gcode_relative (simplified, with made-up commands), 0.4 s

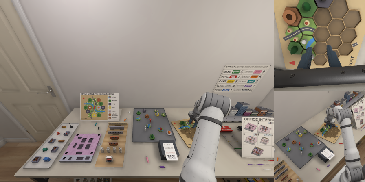R 589 -355 90, 0 -1 -100, -94 -34 0, 33. Base. Camera 14 150 770, 87 0 -50, 0 -100 0

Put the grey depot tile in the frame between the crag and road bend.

G91 G1 X-15.5 Y88.9 Z-1.0 A0.0 B-0.3 C7.6 S33.4
